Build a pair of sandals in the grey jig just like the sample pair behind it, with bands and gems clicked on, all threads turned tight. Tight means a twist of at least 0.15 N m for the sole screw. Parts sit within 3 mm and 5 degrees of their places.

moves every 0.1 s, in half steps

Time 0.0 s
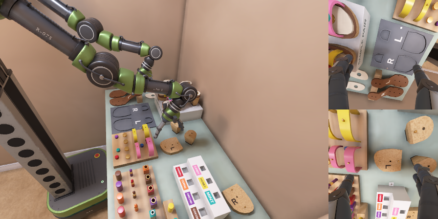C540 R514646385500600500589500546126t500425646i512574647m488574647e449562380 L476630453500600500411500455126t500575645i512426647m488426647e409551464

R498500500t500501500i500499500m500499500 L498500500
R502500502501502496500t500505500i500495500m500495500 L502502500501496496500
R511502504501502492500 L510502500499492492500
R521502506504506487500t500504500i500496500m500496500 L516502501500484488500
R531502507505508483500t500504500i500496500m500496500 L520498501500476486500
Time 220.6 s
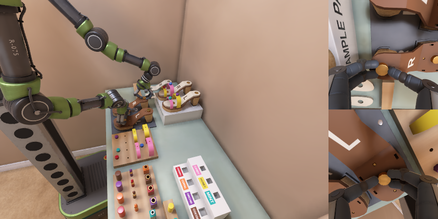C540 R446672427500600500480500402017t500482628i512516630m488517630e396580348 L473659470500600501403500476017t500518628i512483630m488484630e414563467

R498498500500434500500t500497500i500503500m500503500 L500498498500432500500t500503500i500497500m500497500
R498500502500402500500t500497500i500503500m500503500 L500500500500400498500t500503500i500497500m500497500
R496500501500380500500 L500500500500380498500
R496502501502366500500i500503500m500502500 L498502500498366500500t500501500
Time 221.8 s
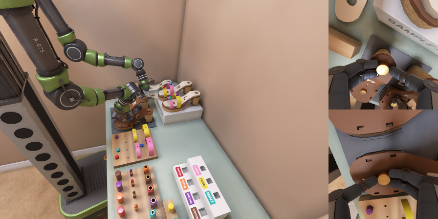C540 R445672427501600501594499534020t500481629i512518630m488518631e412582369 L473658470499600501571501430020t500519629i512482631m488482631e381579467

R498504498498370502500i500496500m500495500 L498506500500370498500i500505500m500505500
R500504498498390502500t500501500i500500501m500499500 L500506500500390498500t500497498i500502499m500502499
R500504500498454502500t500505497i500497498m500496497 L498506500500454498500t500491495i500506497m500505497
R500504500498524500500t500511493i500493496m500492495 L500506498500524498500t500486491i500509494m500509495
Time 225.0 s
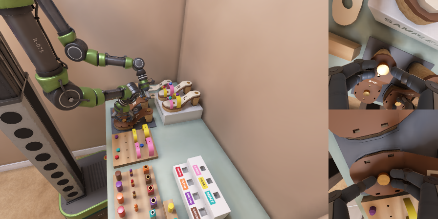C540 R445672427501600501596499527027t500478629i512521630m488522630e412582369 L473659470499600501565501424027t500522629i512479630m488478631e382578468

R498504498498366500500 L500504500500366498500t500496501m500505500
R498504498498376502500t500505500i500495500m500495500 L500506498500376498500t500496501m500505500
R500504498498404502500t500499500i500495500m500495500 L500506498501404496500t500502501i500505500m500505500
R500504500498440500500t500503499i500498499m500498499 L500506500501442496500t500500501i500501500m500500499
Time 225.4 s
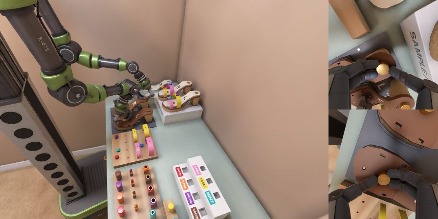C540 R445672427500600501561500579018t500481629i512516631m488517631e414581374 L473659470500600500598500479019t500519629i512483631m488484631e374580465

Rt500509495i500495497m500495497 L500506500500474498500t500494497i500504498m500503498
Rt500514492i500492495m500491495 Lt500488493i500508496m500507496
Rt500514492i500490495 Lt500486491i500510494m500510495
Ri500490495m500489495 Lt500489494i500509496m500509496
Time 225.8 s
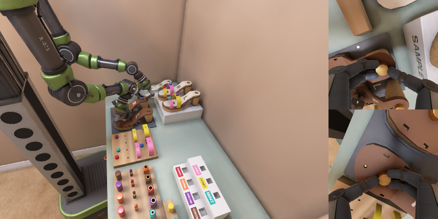C540 R445673426500600500555500584014t500484627i512515630m488516630e414581374 L474659470500600500599500486014t500516627i512484629m488485629e373581464

R500502500500508500500 L498502500500508500500t500493497i500507497m500505498
R500502502500540500500 L496502499500538500500
R500502502500574500500 L496502499500572500500t500492496m500506497
R500502502500606500500 L498502500500604500500i500508497
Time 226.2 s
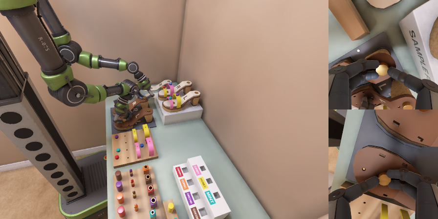C540 R445673427501600500572499569014t500484628i512515630m488516630e414581374 L473659470500600501593500464015t500516627i512484630m488485629e374580465

R500502502502626500500 L498504498500626500500t500490495i500509496m500507496
R500502502502638500500 L498502498500638500500t500489494i500510495m500508495
R500500502502644502500 L498502498500644500500
R500500502502646502500 L498502498498646500500t500488494i500511495m500509495
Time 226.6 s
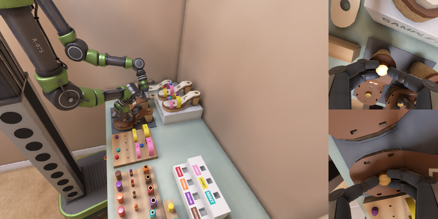C540 R445673427501600500600499502014t500484627i512515630m488516630e411582369 L473659469500600502544501410014t500516627i512484630m488485629e383578468

R502500502502646502500 L498502498498646502500
R502500502502646500500 L496502499498644502500
R502500502502646500500 L496502499500644502500
R502500502502646500500 L496502501500644502500
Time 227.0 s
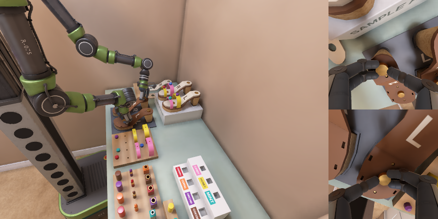C540 R445673427501600499571499430014t500484627i512515630m488516630e404582360 L473659469502600501467501406014t500515627i512484630m488485629e397572471

R502500500502644500500 L496502501501644504500
R502500500502638500500 L496502501501638504500
R500502500502626500500 L498500500501628504500t500489495m500510495
R500500500502612498500t500509495i500492496m500491496 L498500500501614504500t500491496i500509496m500508496
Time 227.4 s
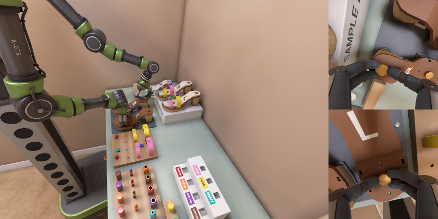C540 R445673427500600498504498400014t500484627i512515630m488516630e397580352 L473659470501600500412501453014t500515627i512484630m488485629e410565469

R500498502504580499500t500504499i500497499m500496499 L498498500502582502500t500497499i500504499m500503499
R500496502504542499500t500499500i500501500m500501500 L498496500502542502500t500501500i500499500m500499500
R498496502502490498500t500498500i500502500m500502500 L498498500502490500500t500502500i500498500m500498500
R498498502500444500500t500497499i500503499m500503499 L498498500502444500500t500503499i500497499m500497499
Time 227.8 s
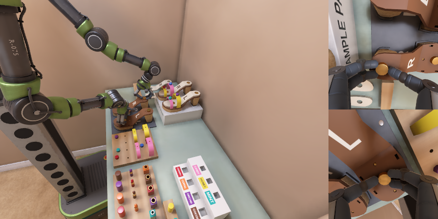C540 R446672427500600500484500401019t500482628i512517631m488518631e396580348 L473659469500600500404500472019t500518628i512482630m488483630e414563467

R496500501500410500500t500497499i500503499m500503499 L500500500500410498500t500503499m500497499
R496500501500384500500 L500500500500384498500i500498500
R496502501502370500500t500498501i500503501 L498502500498370500500t500501500
R498500502502360500500t500498502m500502501 L498502498498360500500t500501502i500498501m500498501
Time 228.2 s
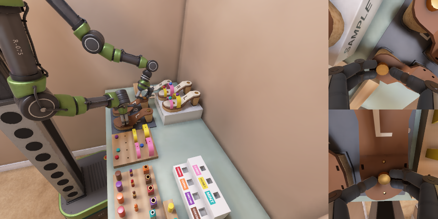C540 R445672427501600499545499410024t500479628i512520630m488521630e398581354 L473658470500600501438501421023t500520627i512480630m488480629e407567470

R496500499502356500500t500498502 L498500498498358500500t500502502m500498501
R498500500500356502500i500501500 L498500498498356500500m500498501
R496500497500356502500 L498500498498356498500t500502501
R498500498498356502500t500499500 L498500500498356498500
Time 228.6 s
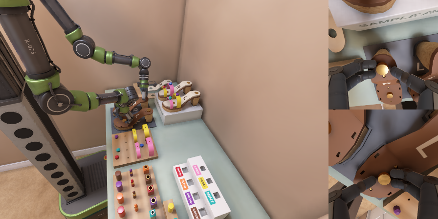C540 R445672427501600501595499469027t500478629i512521631m488522631e406582363 L473658469500600501513501401027t500522629i512479630m488479630e393574470

R499502496498356500500t500505500i500495500m500495500 L498502500498356498500t500496500i500505500m500504500
R498502498498356500500t500505500 L500502500498356498500
R498504498498358500500t500505500i500495500m500495500 L500504500498360498500t500496500i500505500m500505500
R498504498498366502500t500499500i500495500m500495500 L500504500500368498500t500501500i500505500m500505500
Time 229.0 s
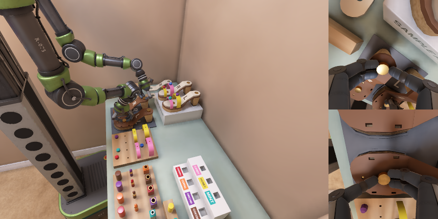C540 R445672427501600501589499546018t500482629i512517631m488517631e413582370 L473658470499600501580501439019t500519629i512483631m488483630e379579467

R500504498498378502500t500503498i500498499m500498499 L500506500500378498500t500499500i500501500m500500501
R500504498498432502500t500509495i500495497m500494497 L500506498500432498500t500494497i500504498m500503498
R498504500498504500500t500515491i500491494m500491494 L500506498500504498500t500488494i500507496m500507496
R498504500500570500500 L498504498500570498500t500486492i500510494m500510494
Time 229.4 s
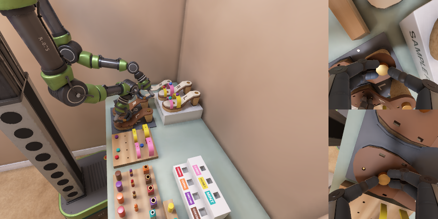C540 R445673427500600500570500572016t500483628i512516630m488517630e414581374 L474659470500600500594501467015t500516627i512484630m488485630e374580465

R498504502500612500500i500489494m500489494 L496502497500610500500t500488493m500509495
R498502502500632500500t500513493 L496502497500630500500t500488494i500511495m500510495
R498502502500640502500 L498502498498640500500
R498502502500644502500 L498502498498644500500
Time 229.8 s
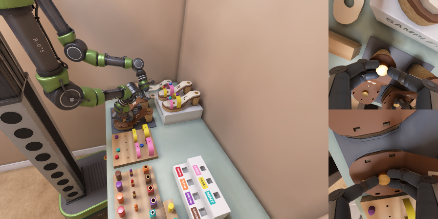C540 R445673427501600500600499510016t500484628i512516630m488517630e412582369 L473659470500600501551501414014t500516627i512485630m488485630e382578467

R500502502502644502500 L498502498498646500500
R500502502502644502500 L496502497498644500500
R500502502502644502500 L496502499500644502500
R500502502502646500500 L496502499500644502500
